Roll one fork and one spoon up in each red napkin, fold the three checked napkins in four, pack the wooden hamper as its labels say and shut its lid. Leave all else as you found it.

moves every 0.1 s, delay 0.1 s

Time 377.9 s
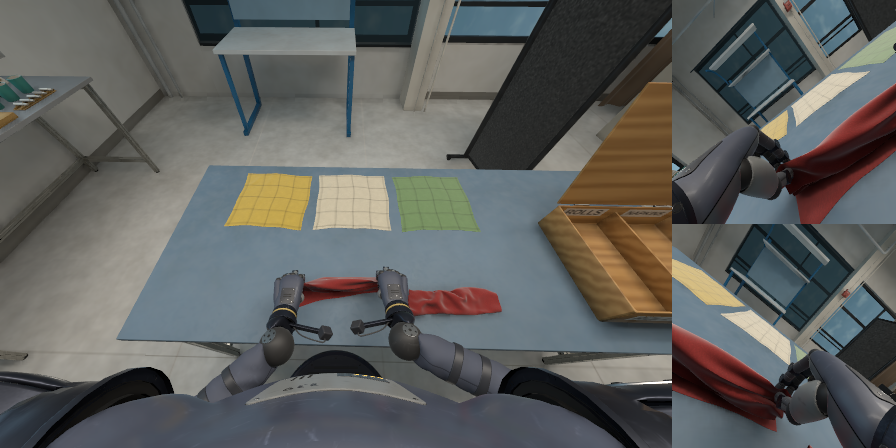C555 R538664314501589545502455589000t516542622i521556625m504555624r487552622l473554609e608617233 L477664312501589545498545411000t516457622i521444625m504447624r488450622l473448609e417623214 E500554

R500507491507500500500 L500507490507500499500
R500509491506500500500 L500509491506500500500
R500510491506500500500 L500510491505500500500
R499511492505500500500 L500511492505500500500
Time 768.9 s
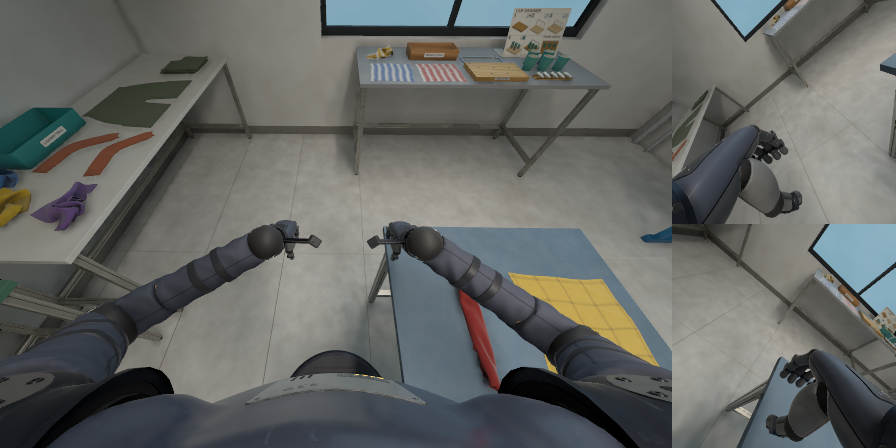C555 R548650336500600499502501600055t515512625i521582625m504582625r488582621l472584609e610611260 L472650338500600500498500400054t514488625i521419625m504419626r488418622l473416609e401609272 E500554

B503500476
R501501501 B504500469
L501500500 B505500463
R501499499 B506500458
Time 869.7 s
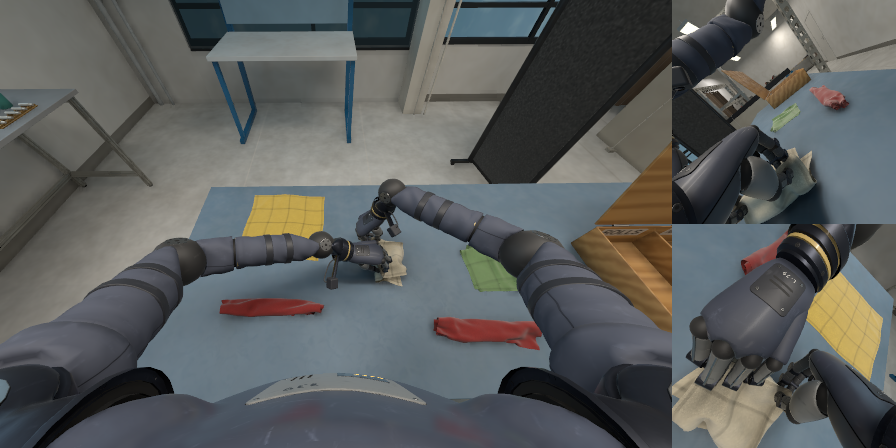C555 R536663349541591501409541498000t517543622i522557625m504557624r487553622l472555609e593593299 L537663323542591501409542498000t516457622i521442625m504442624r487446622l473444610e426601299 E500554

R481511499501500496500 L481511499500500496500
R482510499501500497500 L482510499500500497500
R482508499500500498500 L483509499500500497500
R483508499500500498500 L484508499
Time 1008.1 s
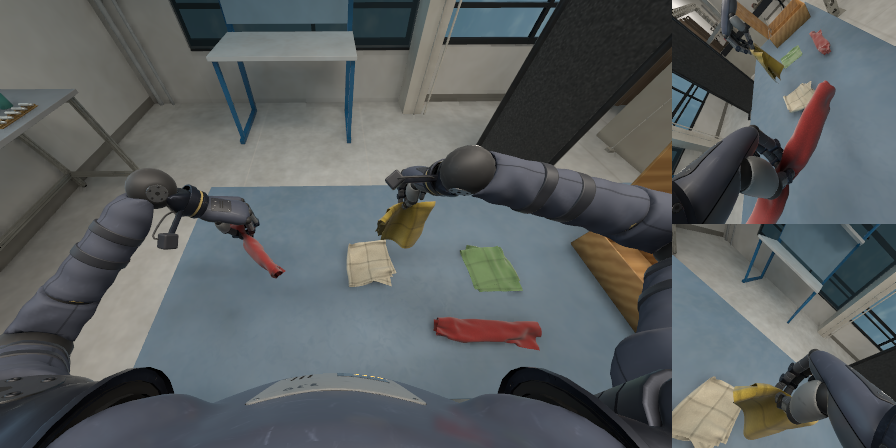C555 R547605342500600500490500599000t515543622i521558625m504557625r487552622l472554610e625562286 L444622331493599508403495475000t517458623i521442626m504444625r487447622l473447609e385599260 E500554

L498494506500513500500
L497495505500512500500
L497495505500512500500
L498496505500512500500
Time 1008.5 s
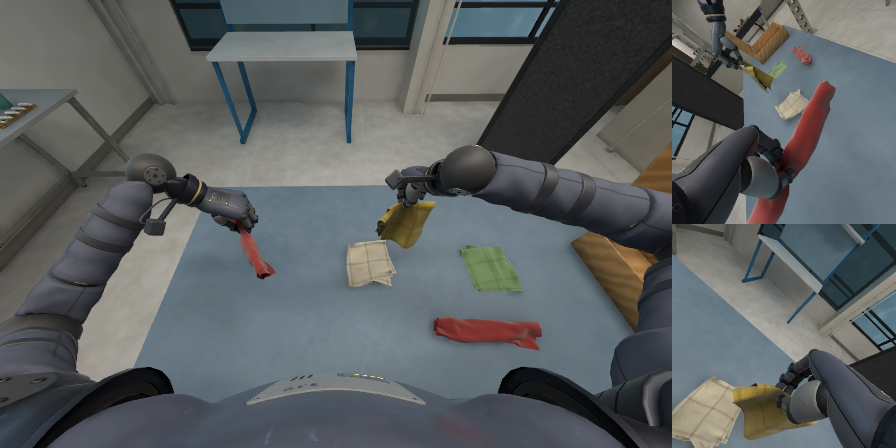C555 R547605342500600500490500599000t515543622i521558625m504557625r487552622l472554610e625562286 L443620334495599509400495494000t517458623i521442626m504444625r487447622l473447609e386598266 E500554

L499496505500511500500
L499497504500510500500
L498497503500509501500
L498497503500508500500
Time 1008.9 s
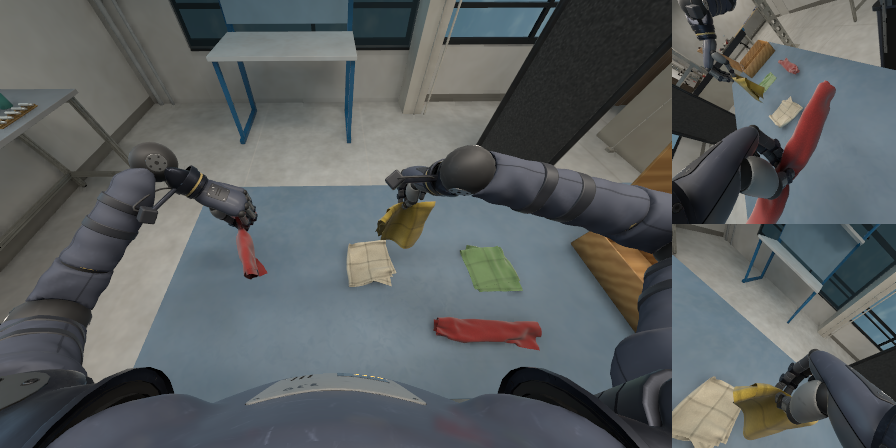C555 R547605342500600500490500599000t515543622i521558625m504557625r487552622l472554610e625562286 L443618336496599510401495511000t517458623i521442626m504444625r487447622l473447609e388596271 E500554

L499498503500508500500
L499499502500507500500
L500499501500504500500
hold
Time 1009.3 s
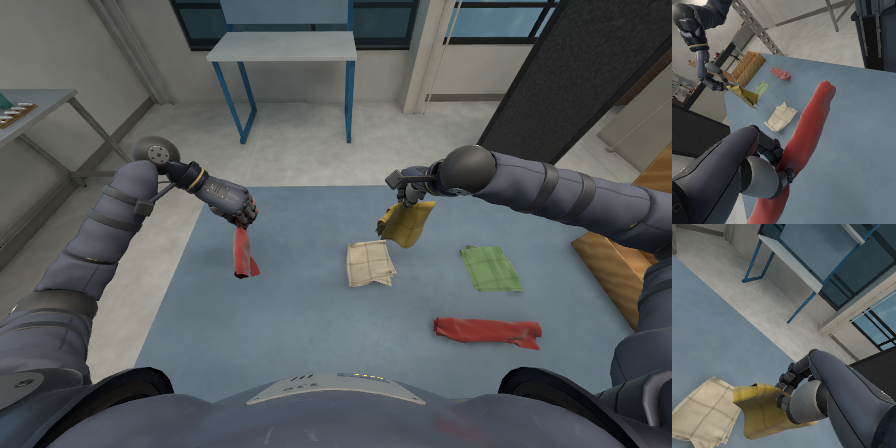C555 R547605342500600500490500599000t515543622i521558625m504557625r487552622l472554610e625562286 L442618337497599510402495521000t517458623i521442626m504444625r487447622l473447609e389596275 E500554

hold
hold
hold
hold
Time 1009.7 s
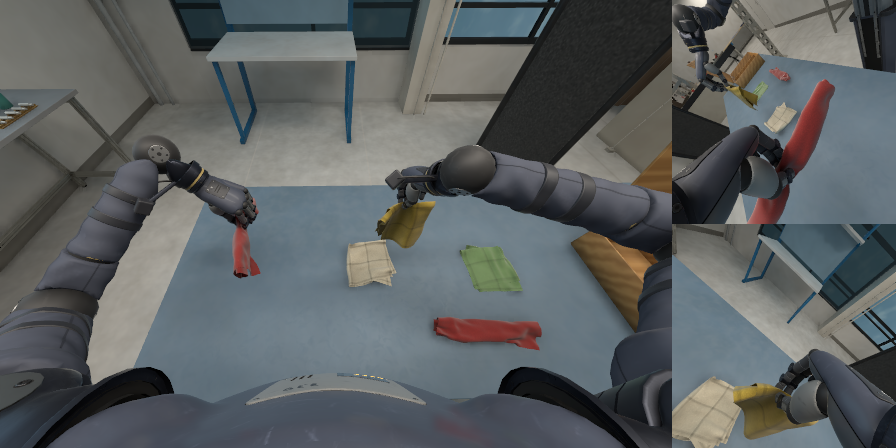C555 R547605342500600500490500599000t515543622i521558625m504557625r487552622l472554610e625562286 L442618337498599510402495522000t517458623i521442626m504444625r487447622l473447609e389596275 E500554

hold
hold
hold
hold
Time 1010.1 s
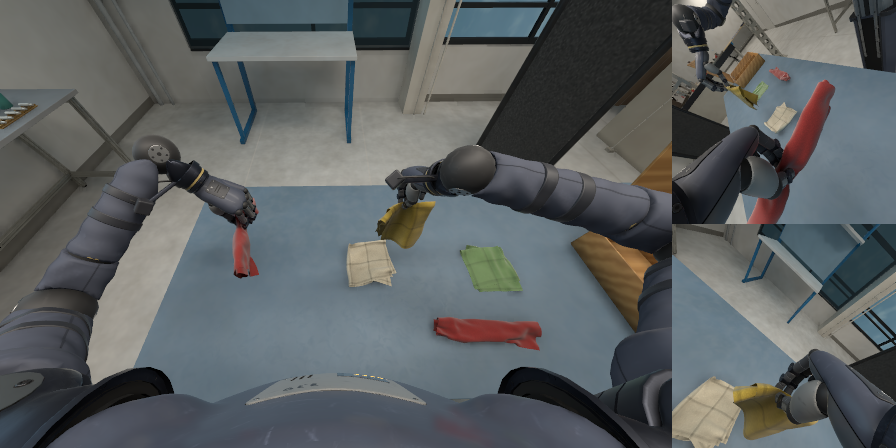C555 R547605342500600500490500599000t515543622i521558625m504557625r487552622l472554610e625562286 L442618337497599510402495521000t517458623i521442626m504444625r487447622l473447609e389596275 E500554

hold
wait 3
B500500499
B499500494
B499500488
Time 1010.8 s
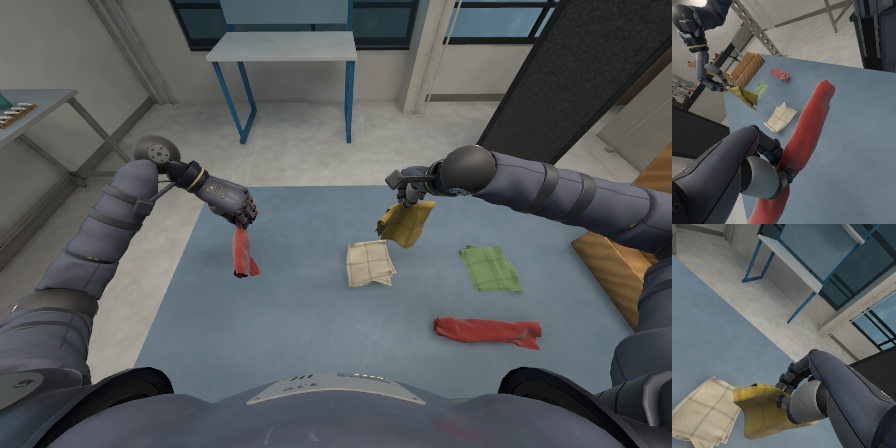C555 R547605342500600500490500599000t515543622i521558625m504557625r487552622l472554610e625562286 L442618337497599510402495521000t517458623i521442626m504444625r487447622l473447609e389596275 E500554

B498500481
B498500474
L502499500 B497500468
R501500499 B497500462
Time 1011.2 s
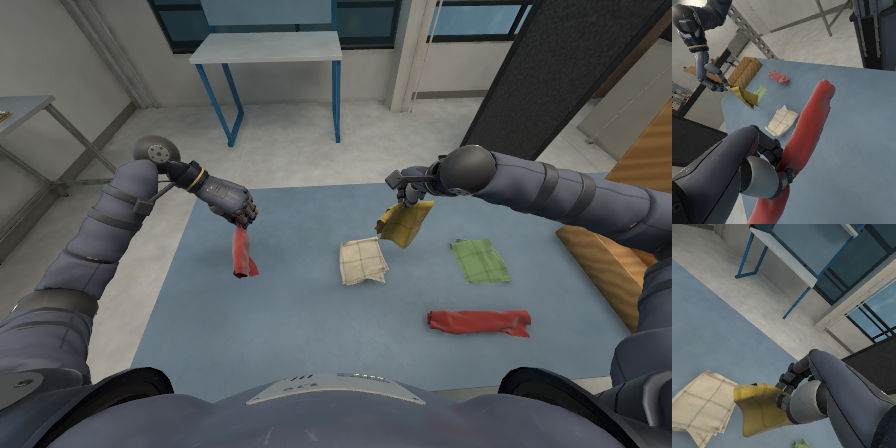C555 R547605342500600500490500599000t515543622i521558625m504557625r487552622l472554610e624562287 L442618337498599510402495521000t517458623i521442626m504444625r487448622l473447609e389596274 E500554

B496500456
R501499499 B495500451
L501500500500501500500 B495500446
R501499499 B495500441
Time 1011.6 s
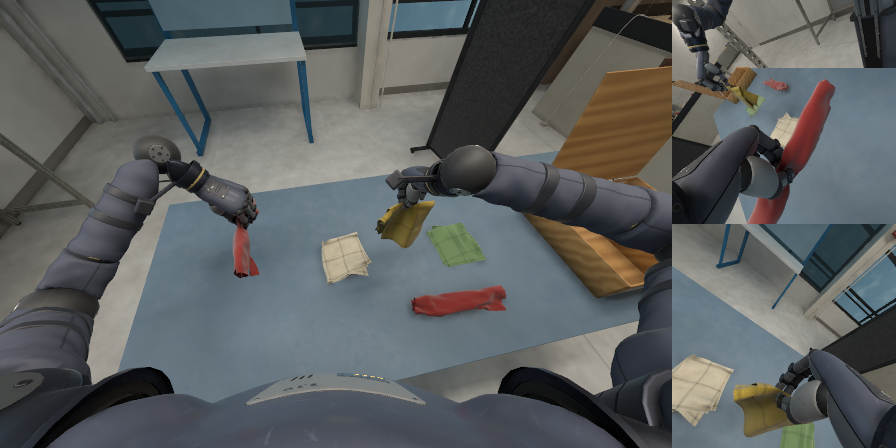C555 R548605341500600500490500599000t515543622i521558625m504557625r487552622l472554610e625562285 L443618337498599510402495521000t517458623i521442626m504444625r487448622l473447609e390596275 E500554

B494500436
B493500432
B493500428
B493500425
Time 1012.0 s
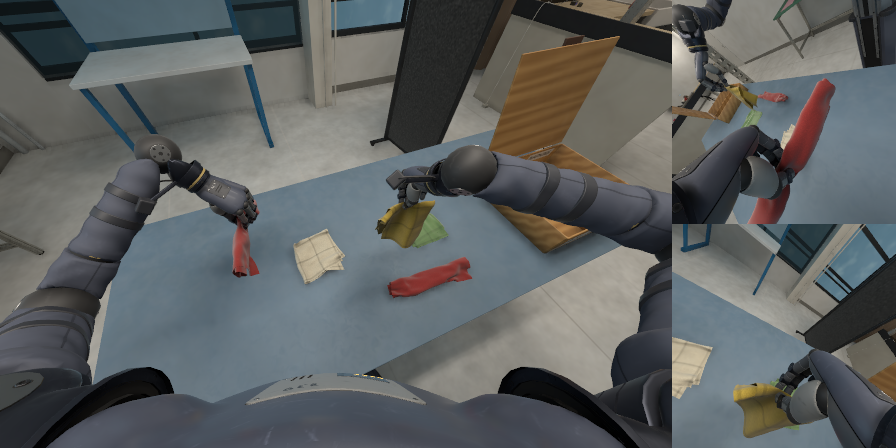C555 R548605341500600500490500599000t515543622i521558625m504557625r487552622l472554610e624562289 L443618337498599510403496522000t517458623i521442626m504444625r487448622l473447609e388596272 E500554

R501500499 B493501422
B492501419
B492501416
B492501415
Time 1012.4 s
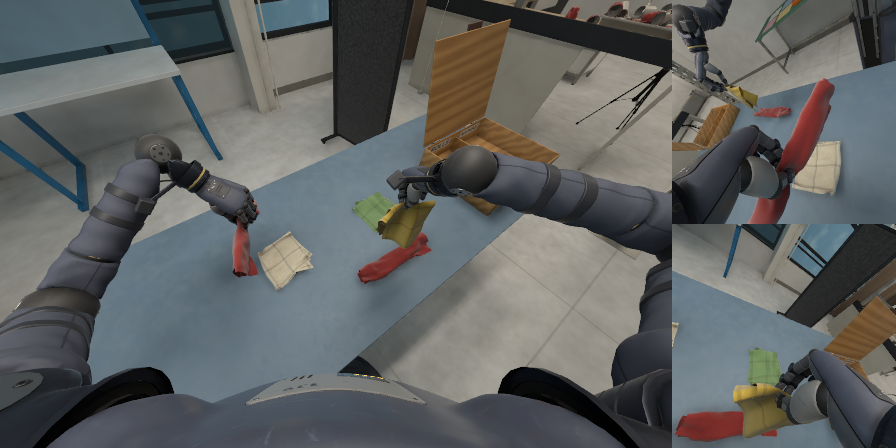C555 R548605341500600500490500599000t515543622i521558625m504557625r487552622l472554610e624562289 L443618337498599510403495522000t517458623i521442626m504444625r487448622l473447609e388596272 E500554

B492501414
B492501414
B492501414
B492501414
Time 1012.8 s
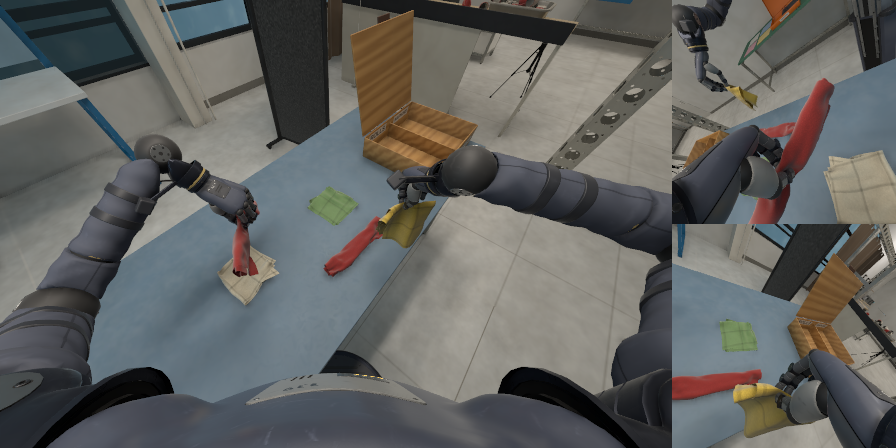C555 R548605341500600500490500599000t515543622i521558625m504557625r487552622l472554610e626562285 L443618337498599510403495522000t517458623i521442626m504444625r487448622l473447609e390596275 E500554

B492501415
B492501417
B492501419
L500499499 B493501421
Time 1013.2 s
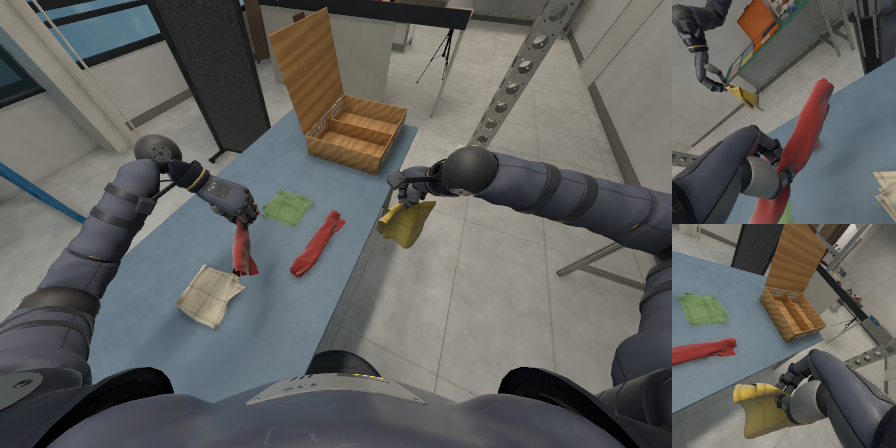C555 R548605341500600500490500599000t515543622i521558625m504557625r487552622l472554610e625562285 L443618337498599510403495522000t518458623i521442626m504444625r487448622l473447609e390596275 E500554

B493501424
B493501427
B494501431
B494501435
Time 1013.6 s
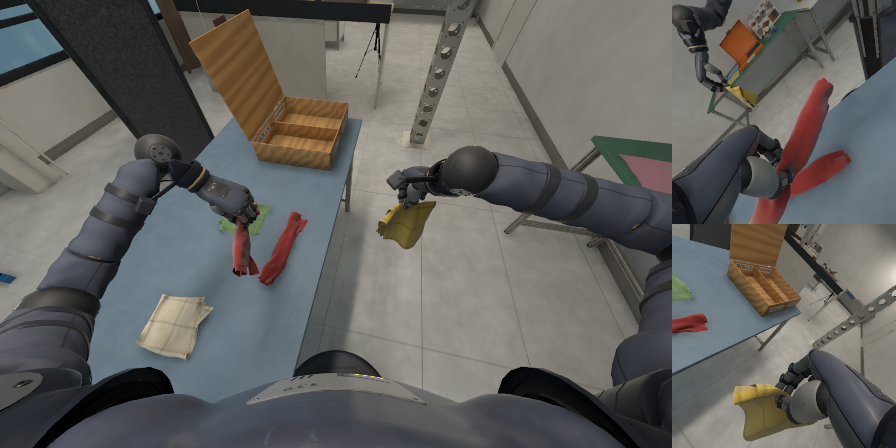C555 R548605341500600500490500599000t515543622i521557625m504557625r487552622l472554610e626562285 L443618337498599510403495522000t518458623i521442626m504444625r487448622l473447609e390596275 E500554

B495501440
B495501445
R499500500 B495501450
B496501455
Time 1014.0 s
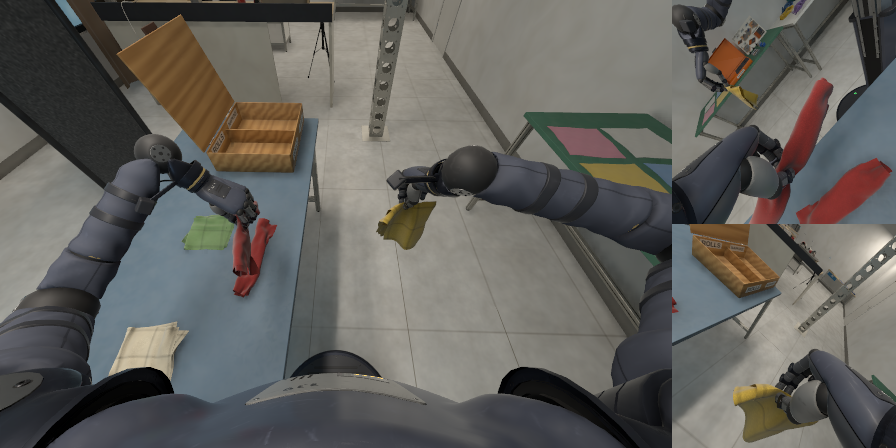C555 R548605341500600500490500599000t515543622i521557625m504557625r487552622l472554610e624562288 L443618337498599510403495522000t518458623i521442626m504444625r487448622l473447609e389596273 E500554

L499499499 B497501461
R499499500 B497501467
L499500500 B497501473
B498500479
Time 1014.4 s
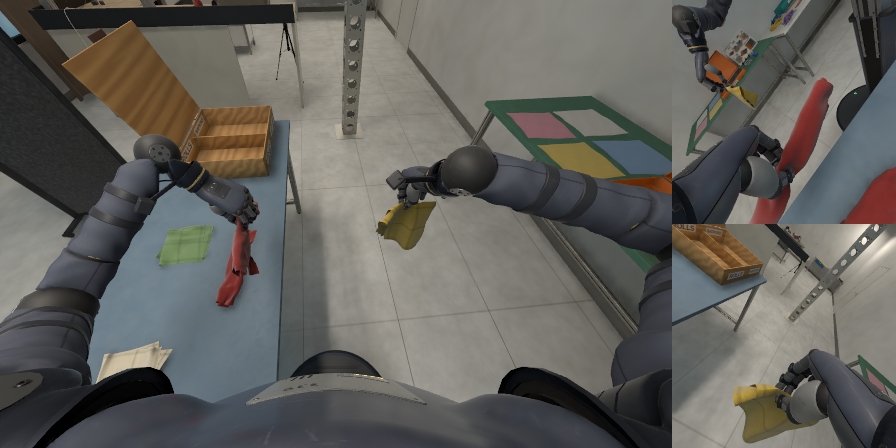C555 R548605341500600500490500599000t514543622i521557625m504557625r487552622l472554610e625562287 L442618337498599510403495522000t518458623i521442626m504444625r487448622l473447609e389596274 E500554

R499500500 B499500485
L498500499 B500500492
hold
R499500500 B501500499
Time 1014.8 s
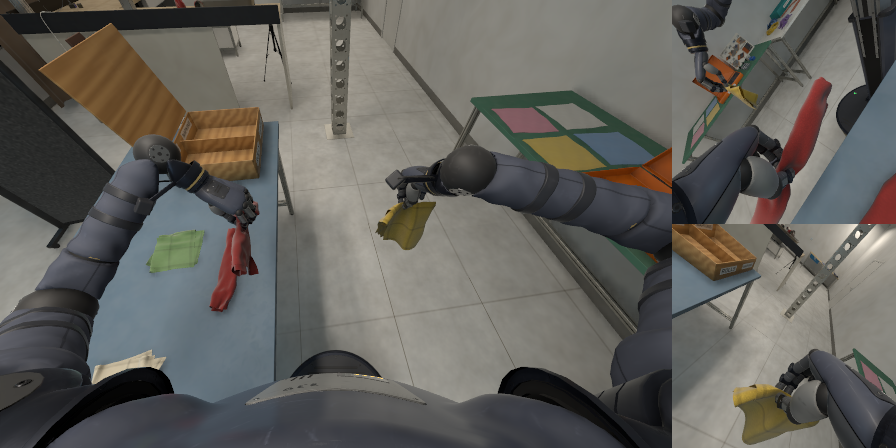C555 R547605342500600500490500599000t514543622i521557625m504557625r487552622l472554610e625562286 L442618337497599510403495522000t518458623i521442626m504444625r487448622l473447609e389596275 E500554

L500499500 B503500500
B505500500
B506500500
B507500499
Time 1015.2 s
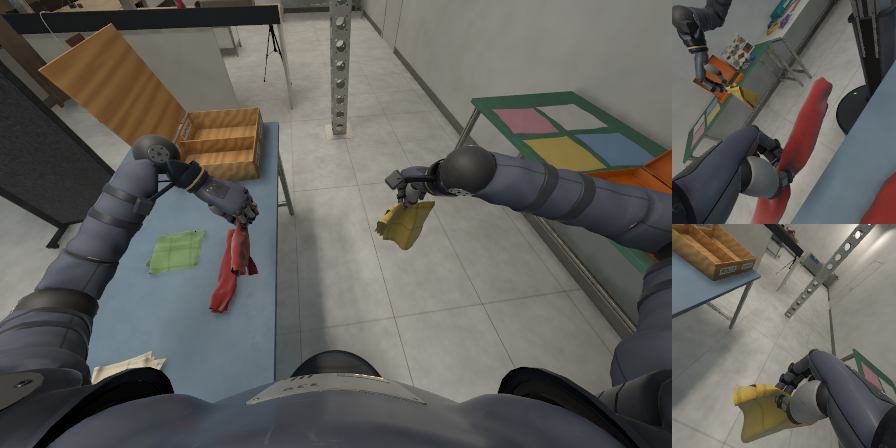C555 R547605342500600500490500599000t514543622i521557625m504557625r487552622l472554610e625562286 L442618337498599510403495522000t518458623i521442626m504444625r487448622l473447609e389596275 E500554

B508500499
B509500499
B510500499
B510500499
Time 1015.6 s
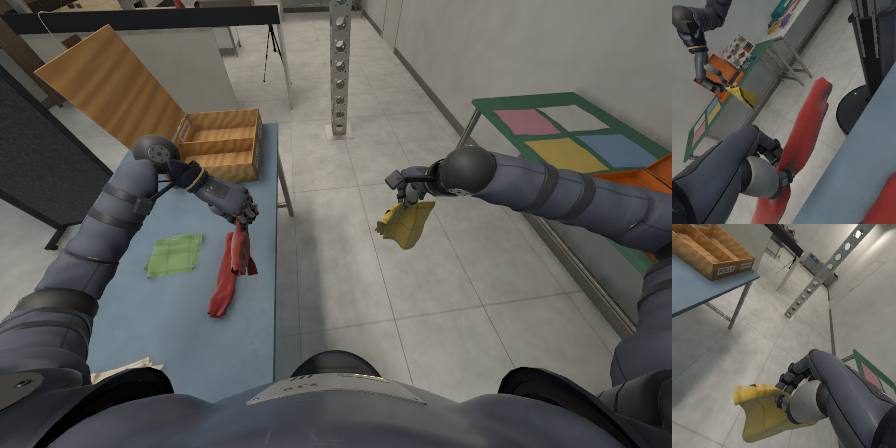C555 R547605341500600500490500599000t514543622i521557625m504557625r487552622l472554610e625562286 L442618337498599510403495522000t518458623i521442626m504444625r487448622l473447609e389596275 E500554

B510500499
B511500499
B510500500
B509500500
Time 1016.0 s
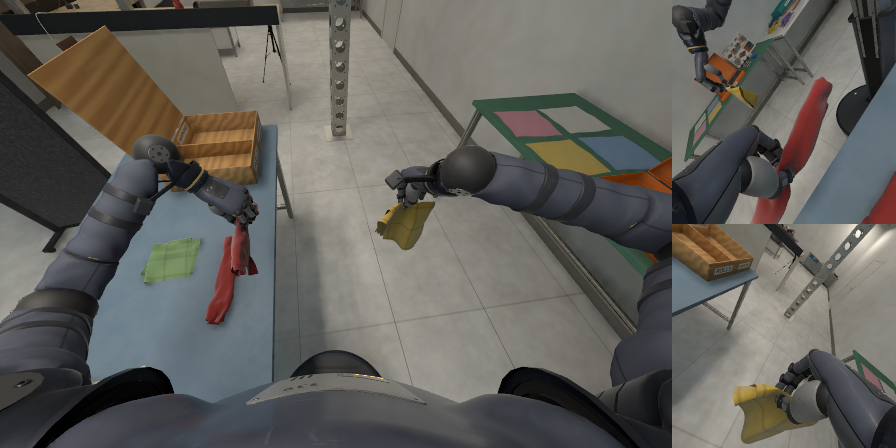C555 R547605341500600500490500599000t514543622i521557625m504557625r487552622l472554610e625562285 L442618337498599510403495522000t518458623i521442626m504444625r487448622l473447609e389596274 E500554

B509500500
B508500500
B507500500
B505500500
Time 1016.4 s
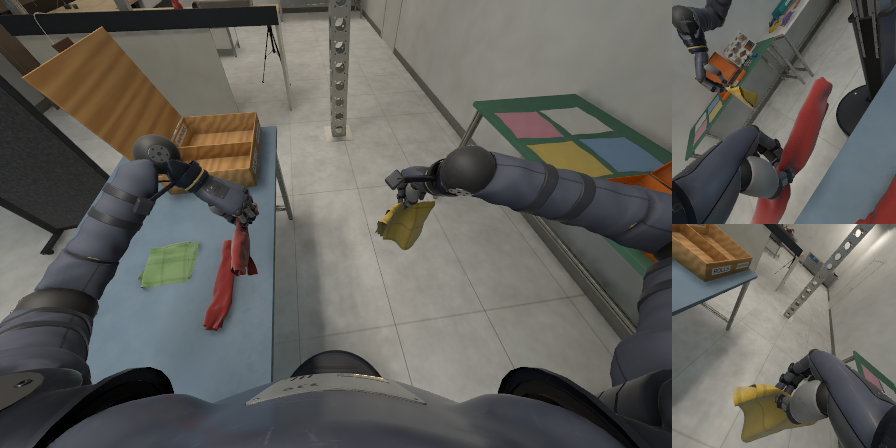C555 R547605341500600500490500599000t514543622i521557625m504557625r487552622l472554610e625562285 L442618337498599510403495522000t518458623i521442626m504444625r487448622l473447609e389596274 E500554

B504500500
hold
hold
B501500501
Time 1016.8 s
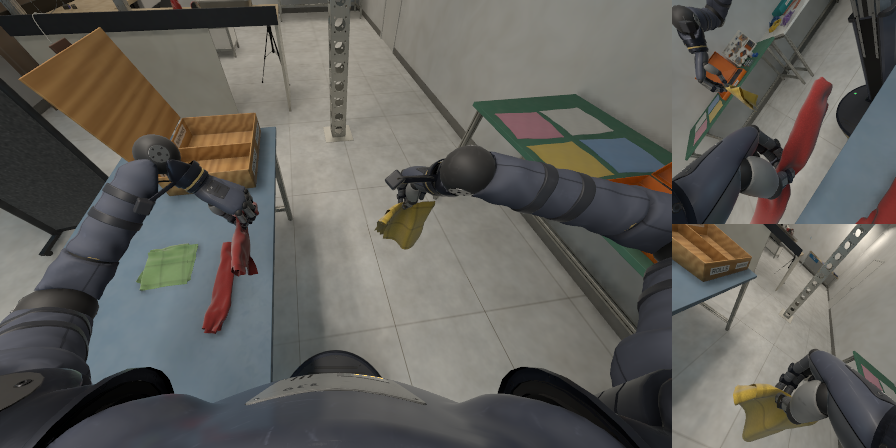C555 R547605341500600500490500599000t514543622i521557625m504557625r487552622l472554610e625562285 L442618337498599510403495522000t518458623i521442626m504444625r487448622l473447609e389596275 E500554

B502500501
B504500501
L500500501 B505500500
B507500500
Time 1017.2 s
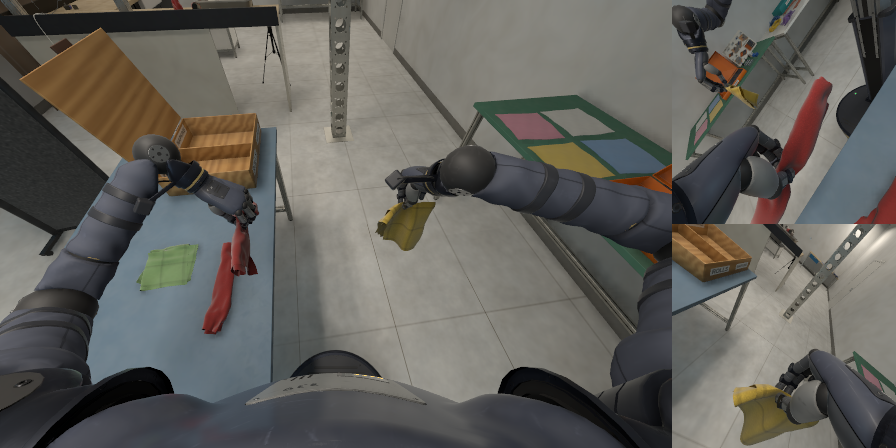C555 R547605342500600500490500599000t514543622i521557625m504557625r487552622l472554610e625562285 L442618337498599510403495522000t518458623i521442626m504444625r487448622l473447609e389596275 E500554

B508500499
B508500499
B509500499
B510500500
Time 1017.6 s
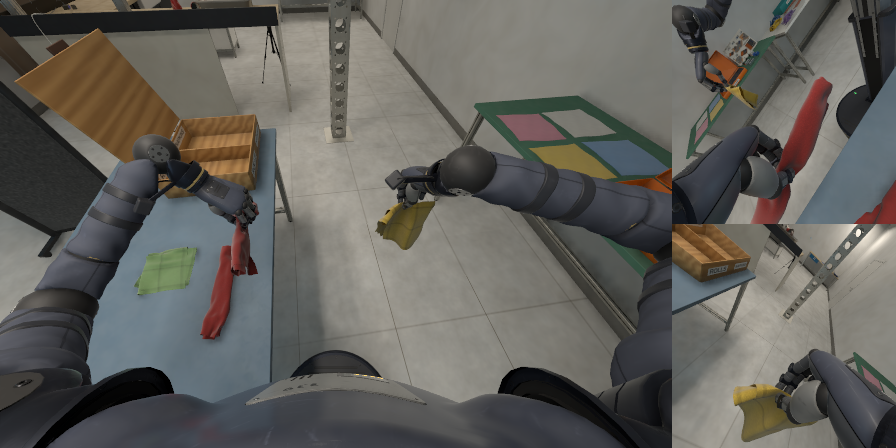C555 R547605341500600500490500599000t514543622i521557625m504557625r487552622l472554610e625562285 L442618337498599510403495522000t518458623i521442626m504444625r487448622l473447609e389596274 E500554

B510500500
B510500499
B511500499
B511500500
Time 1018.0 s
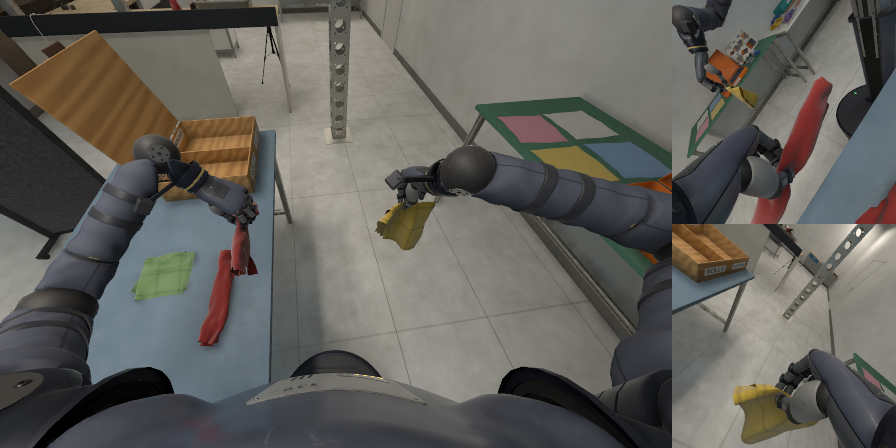C555 R547605341500600500490500599000t514543622i521557625m504557625r487552622l472554610e625562285 L442618337498599510403495522000t518458623i521442626m504444625r487448622l473447609e390596274 E500554

B510500500
B509500500
B508500500
B508500500
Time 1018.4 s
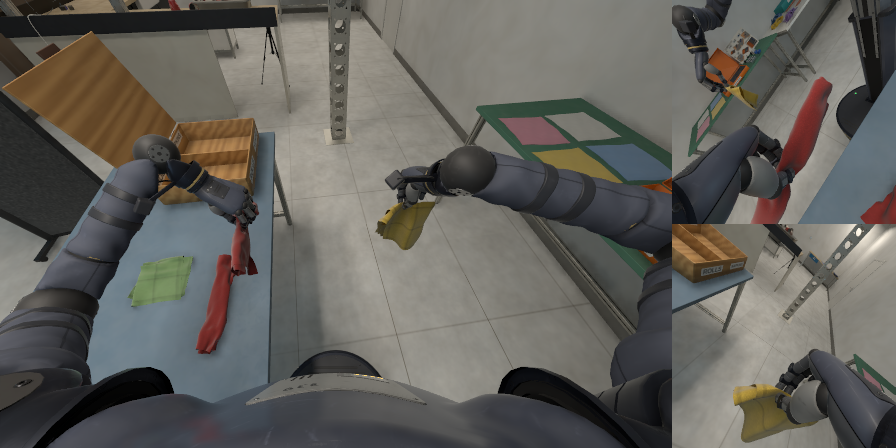C555 R547605341500600500490500599000t514543622i521557625m504557625r487552622l472554610e625562285 L442618337498599510403495522000t518458623i521442626m504444625r487448622l473447609e390596274 E500554

B507500500
B505500500
B504500500
hold
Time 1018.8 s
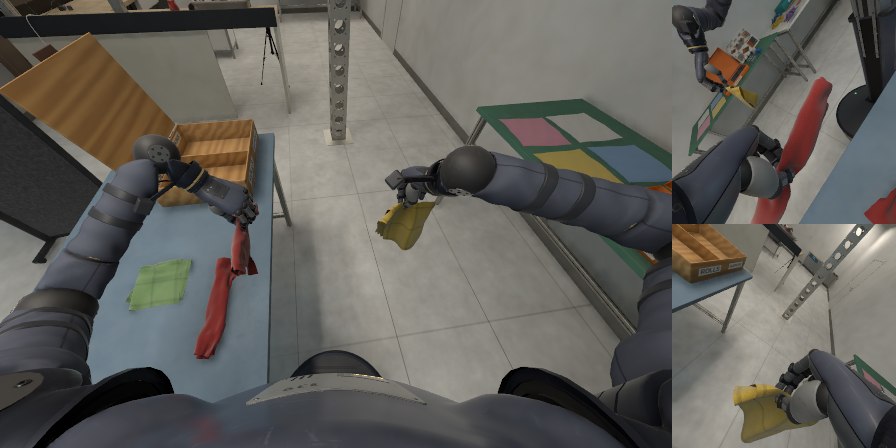C555 R547605341500600500490500599000t514543622i521557625m504557625r487552622l472554610e625562285 L442618337498599510403495522000t518458623i521442626m504444625r487448622l473447609e389596275 E500554

hold
B501500501
B502500501
B503500500
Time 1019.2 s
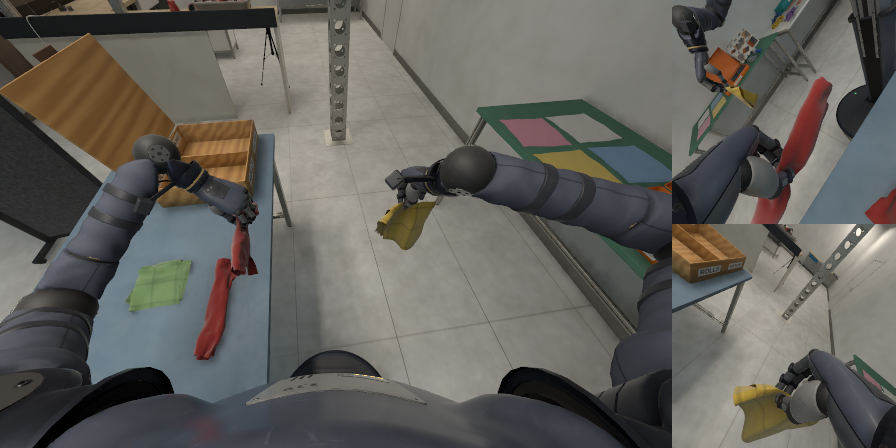C555 R547605341500600500490500599000t514543622i521557625m504557625r487552622l472554610e625562286 L442618337498599510403495522000t518458623i521442626m504444625r487448622l473447609e389596275 E500554

B504500500
B506500500
B507500500
B508500499
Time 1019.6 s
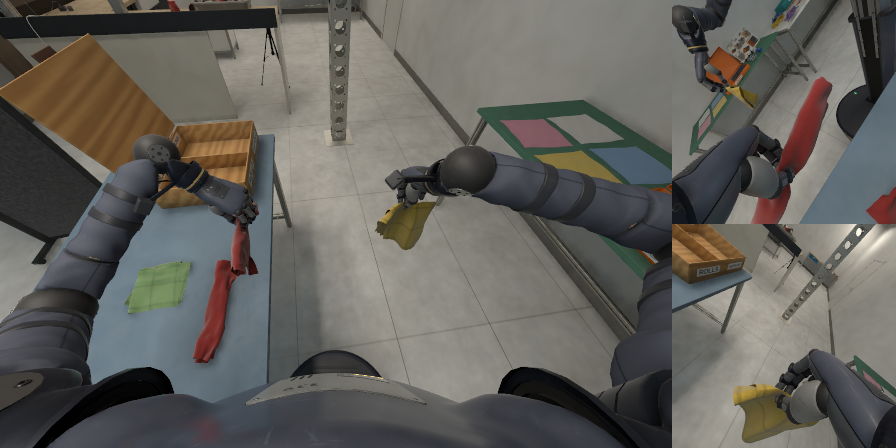C555 R547605341500600500490500599000t514543622i521557625m504557625r487552622l472554610e625562285 L442618337498599510403495522000t518458623i521442626m504444625r487448622l473447609e389596275 E500554

B509500499
B510500499
B510500500
B510500500
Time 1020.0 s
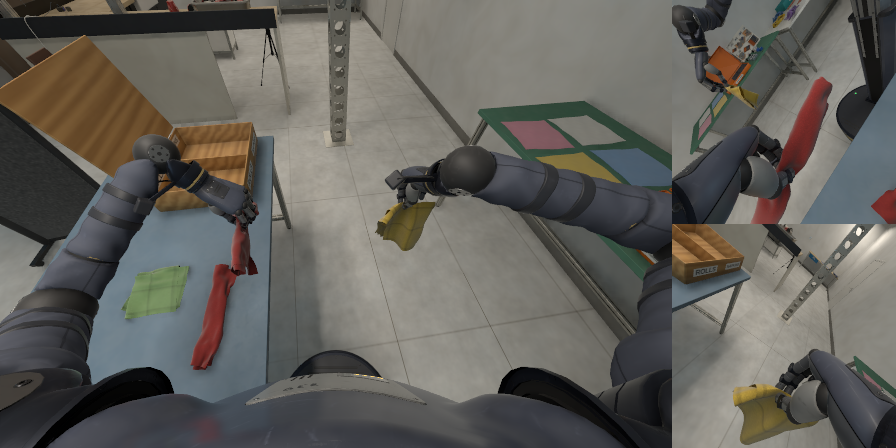C555 R547605341500600500490500599000t514543622i521557625m504557625r487552622l472554610e625562285 L442618337498599510403495522000t518458623i521442626m504444625r487448622l473447609e389596275 E500554

B511500500
B511500500
B510500500
B509500500
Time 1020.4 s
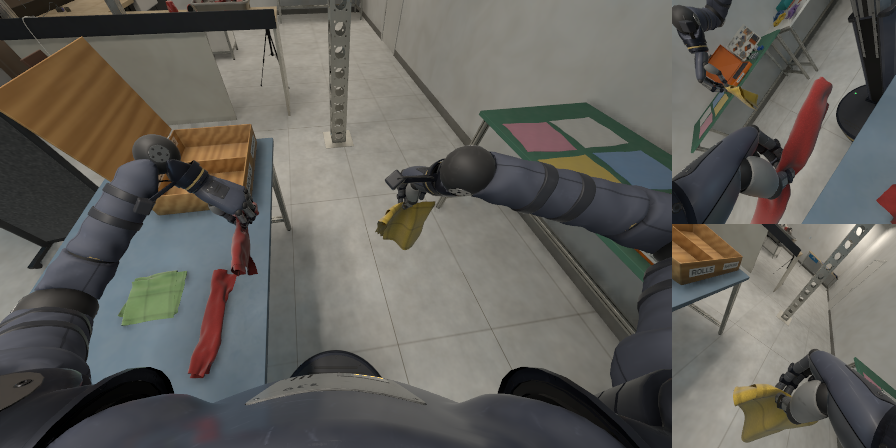C555 R547605341500600500490500599000t514543622i521557625m504557625r487552622l472554610e625562285 L442618337498599510403495522000t518458623i521442626m504444625r487448622l473447609e390596275 E500554

B509500500
B508500500
B507500500
B506500500
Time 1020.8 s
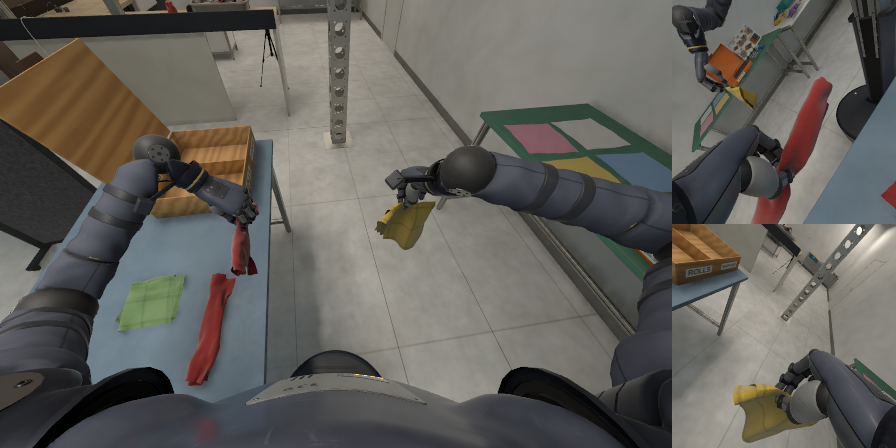C555 R547605341500600500490500599000t514543622i521557625m504557625r487552622l472554610e625562286 L442618337498599510403495522000t518458623i521442626m504444625r487448622l473447609e389596275 E500554

B505500500
B504500500
hold
hold
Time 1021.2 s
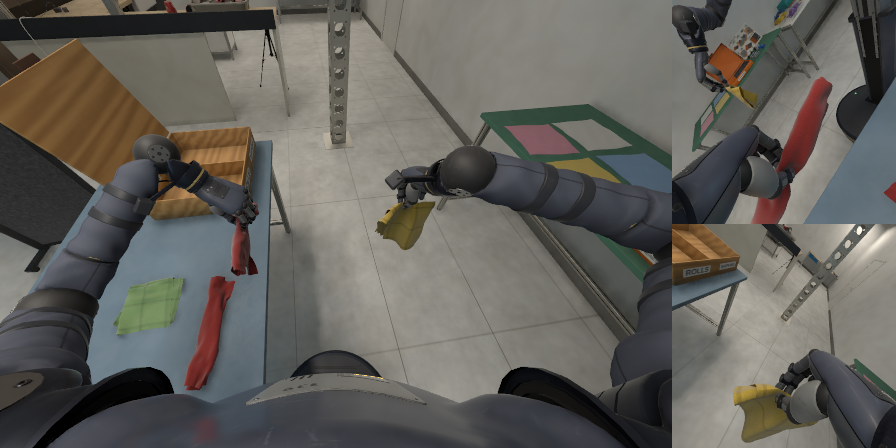C555 R547605341500600500490500599000t514543622i521557625m504557625r487552622l472554610e625562286 L442618337498599510403495522000t518458623i521442626m504444625r487448622l473447609e390596275 E500554

B501500500
B502500500
B504500500
B505500500
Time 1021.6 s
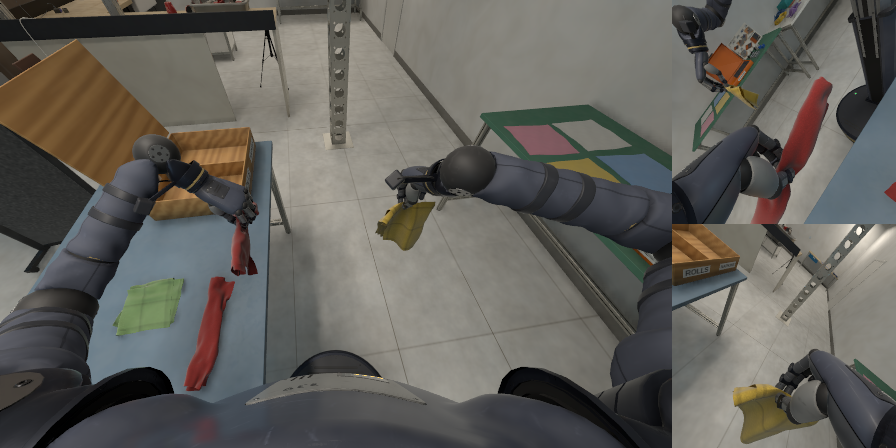C555 R547605342500600500490500599000t514543622i521557625m504557625r487552622l472554610e625562286 L442618337498599510403495522000t518458623i521442626m504444625r487448622l473447609e390596275 E500554

B507500500
B508500500
B508500500
B509500499
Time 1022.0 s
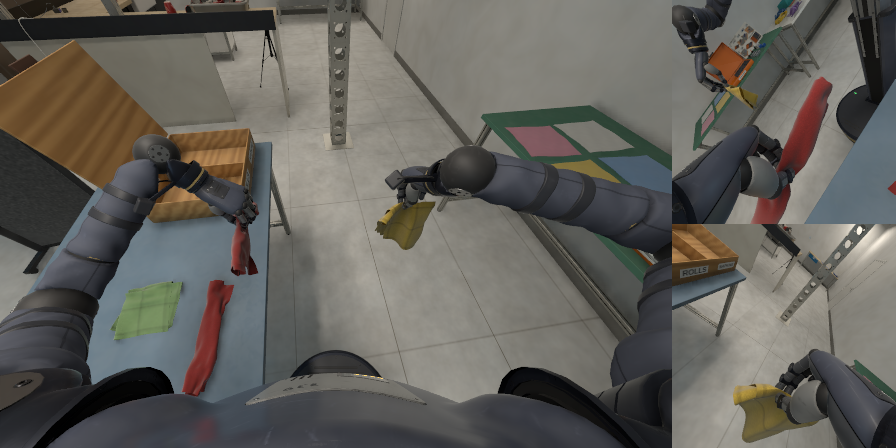C555 R547605341500600500490500599000t514543622i521557625m504557625r487552622l472554610e625562285 L442618337498599510403495522000t518458623i521442626m504444625r487448622l473447609e389596275 E500554

B510500499
B510500500
B510500500
B511500500
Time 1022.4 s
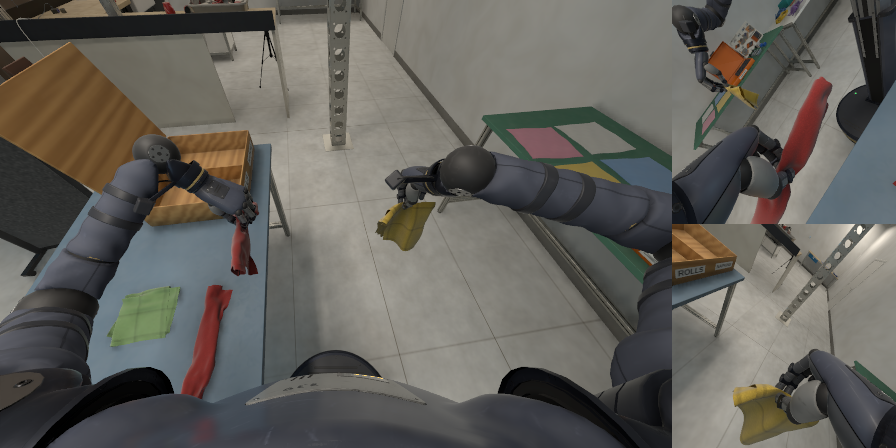C555 R547605341500600500490500599000t514543622i521557625m504557625r487552622l472554610e625562285 L442618337498599510403495522000t518458623i521442626m504444625r487448622l473447609e389596274 E500554

B511500500
B510500500
B509500500
B508500500
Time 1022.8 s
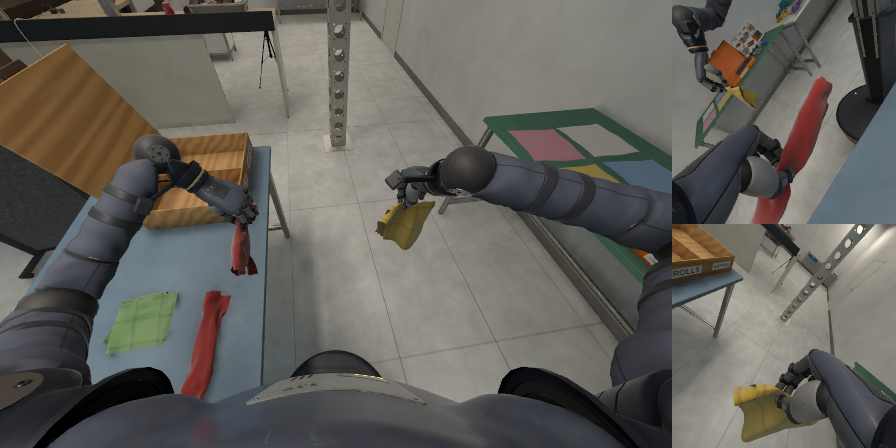C555 R547605341500600500490500599000t514543622i521557625m504557625r487552622l472554610e625562285 L442618337498599510403495522000t518458623i521442626m504444625r487448622l473447609e389596274 E500554

B508500500
B507500500
B505500500
B504500500
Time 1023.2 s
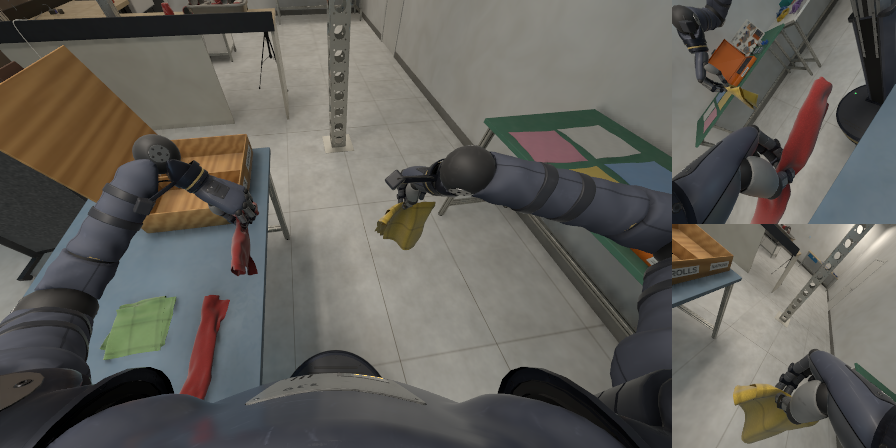C555 R547605341500600500490500599000t514543622i521557625m504557625r487552622l472554610e625562285 L442618337498599510403495522000t518458623i521442626m504444625r487448622l473447609e390596275 E500554

hold
hold
B501500500
B502500500
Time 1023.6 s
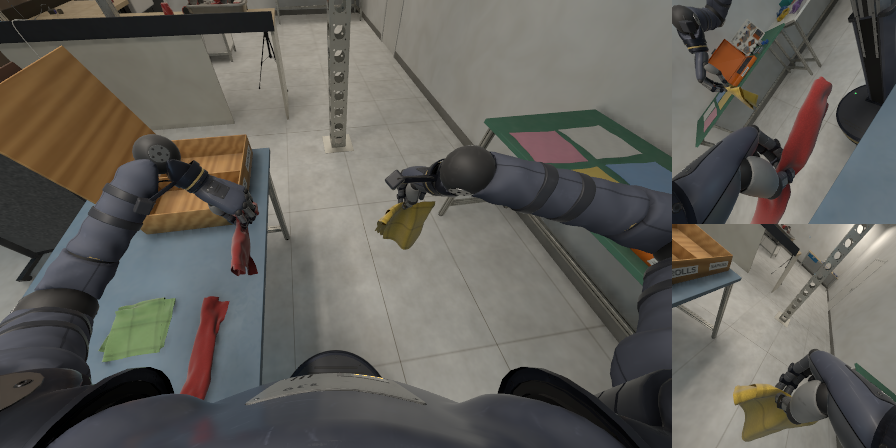C555 R547605341500600500490500599000t514543622i521557625m504557625r487552622l472554610e625562286 L442618337498599510403495522000t518458623i521442626m504444625r487448622l473447609e389596275 E500554

B503500500
B504500500
B506500500
B507500500
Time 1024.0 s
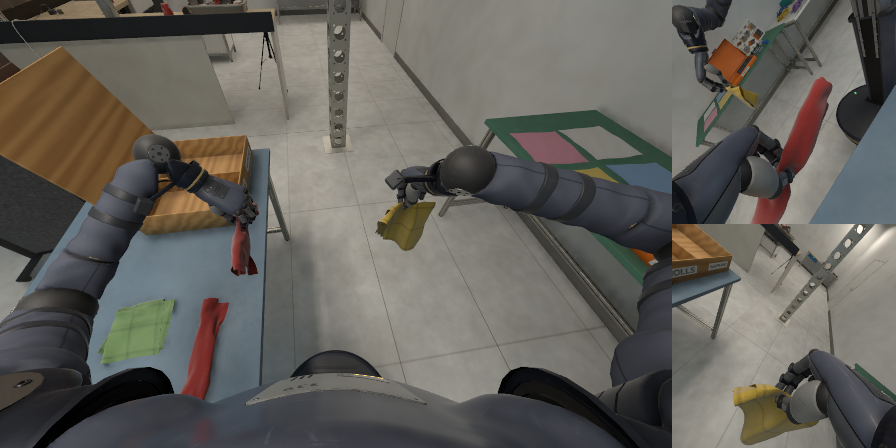C555 R547605341500600500490500599000t514543622i521557625m504557625r487552622l472554610e625562286 L442618337498599510403495522000t518458623i521442626m504444625r487448622l473447609e390596275 E500554

B508500500
B509500499
B510500499
B510500500
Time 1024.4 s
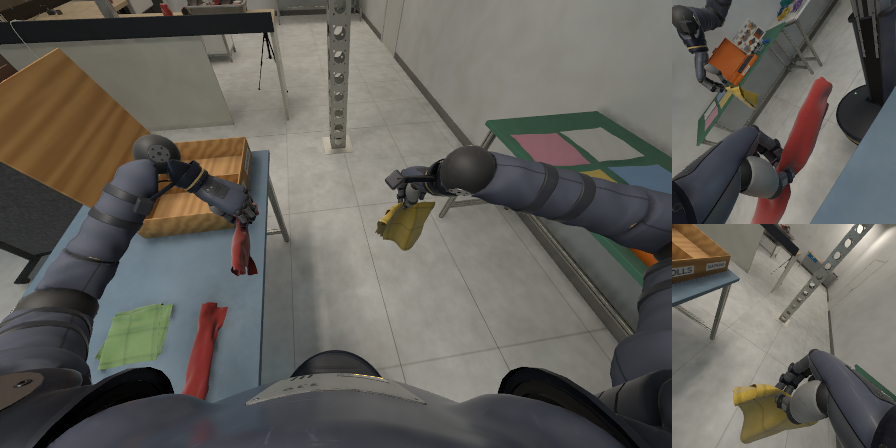C555 R547605341500600500490500599000t514543622i521557625m504557625r487552622l472554610e625562285 L442618337498599510403495522000t518458623i521442626m504444625r487448622l473447609e389596275 E500554

B511500500
B511500500
B510500500
B510500500
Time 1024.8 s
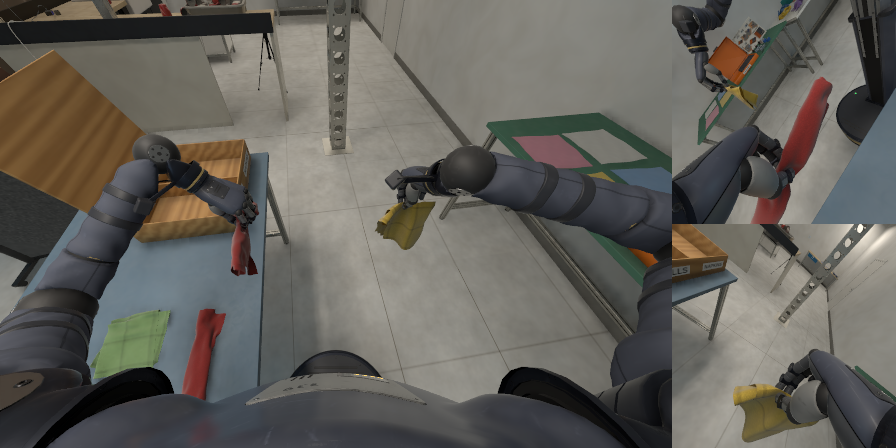C555 R547605341500600500490500599000t514543622i521557625m504557625r487552622l472554610e625562285 L442618337498599510403495522000t518458623i521442626m504444625r487448622l473447609e389596274 E500554

B510500500
B509500500
B508500500
B507500500
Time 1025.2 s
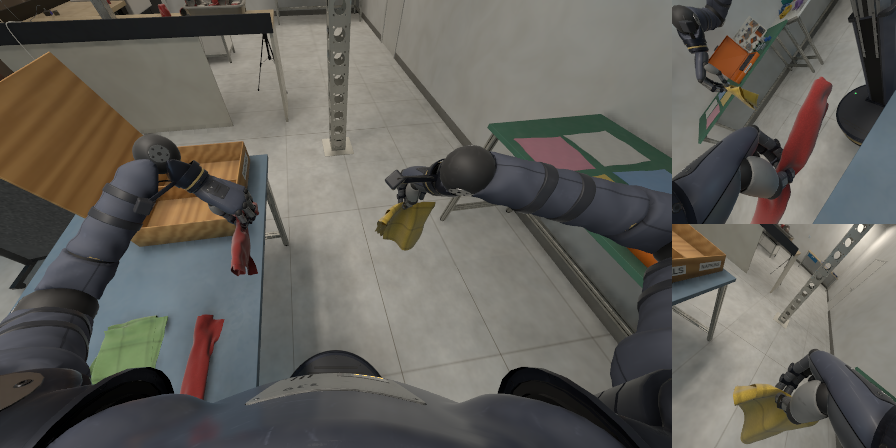C555 R547605341500600500490500599000t514543622i521557625m504557625r487552622l472554610e625562286 L442618337498599510403495522000t518458623i521442626m504444625r487448622l473447609e389596275 E500554

B506500500
B504500500
B503500500
hold
